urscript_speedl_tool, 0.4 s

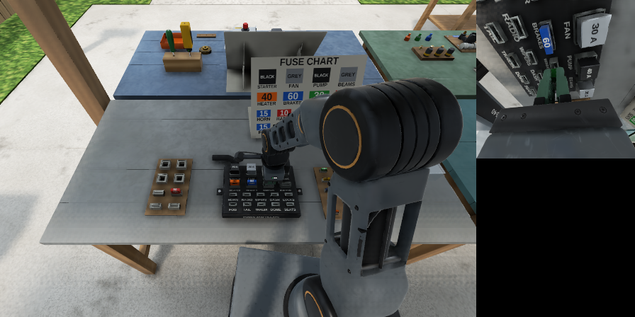R 101 625 377, 0 100 0, 0 0 100, 8. Base. Head 8 54. Camera 703, 0 81 59, 100 0 0

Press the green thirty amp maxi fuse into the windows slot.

speedl(in_tool([0.001, -0.001, 0.045, 0.00, 0.00, 0.00]), a=5)
rq_move(255)
set_base([0.000, 0.000, 0.000])
set_head([0.00, 0.00])
